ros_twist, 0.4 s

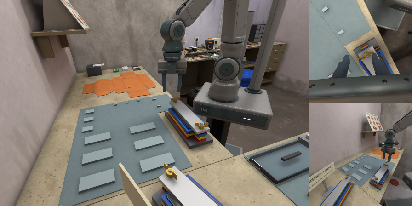R 327 -187 122, 0 0 -100, -34 94 0, 50. Base. Camera 879 37 371, -77 -43 -47, -47 88 -4

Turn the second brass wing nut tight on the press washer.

twist: {linear: {x: 0.009, y: 0.040, z: -0.047}, angular: {x: 0.01, y: 0.00, z: -1.22}}
gripper: {position: 0.050}
cmd_vel: {linear: {x: 0.000, y: 0.000}, angular: {z: 0.000}}
